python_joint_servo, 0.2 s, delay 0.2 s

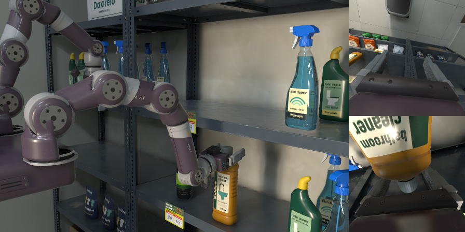R joints 12 67 21 75 -18 -84 6, 686 -256 265, 98 10 17, -10 99 1, 94. L joints 0 12 -3 116 0 55 0, 395 188 404, 0 0 -100, 0 100 0, 94. Torso joints 909. Camera -260 -1004 578, 66 73 -16, 74 -67 1
right.servo_j([0.215, 1.174, 0.373, 1.310, -0.310, -1.474, 0.097])
right.gripper.move(0.094)
left.servo_j([0.000, 0.203, -0.048, 2.024, 0.000, 0.963, 0.000])
left.gripper.move(0.094)
torso.move(0.909)

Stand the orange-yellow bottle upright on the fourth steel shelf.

right.servo_j([0.215, 1.173, 0.373, 1.311, -0.310, -1.471, 0.096])
right.gripper.move(0.027)
